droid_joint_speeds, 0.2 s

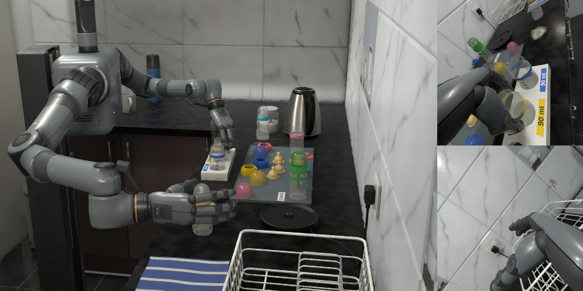R joints -28 63 44 72 149 -48 8, 434 -700 265, 75 66 1, 66 -75 0, 96, tips 17 -13 122, 29 106 123, 6 107 125, -18 107 121. L joints 19 60 -31 129 67 -62 -8, 477 136 88, 0 0 -100, -48 88 0, 54, tips 17 -10 124, 27 -81 125, 6 -80 125, -14 -43 56. Torso joints 719. Base. Camera 427 -1777 727, 2 95 -32, 100 -3 -1

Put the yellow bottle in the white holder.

[0.00, 0.00, 0.00, 0.00, 0.00, 0.00, 0.00, 0.00, 0.000, 0.000, 0.000, 0.000, 0.000, 0.000, 0.000, 0.000, 0.000, 0.000, 0.000, 0.000, 0.00, 0.00, 0.00, 0.00, 0.00, 0.00, 0.00, 0.27, 0.000, 0.034, 0.000, 0.006, -0.040, 0.000, 0.000, -0.045, 0.000, -0.001, 0.010, 0.023, 0.000, 0.000, 0.000, 0.00]
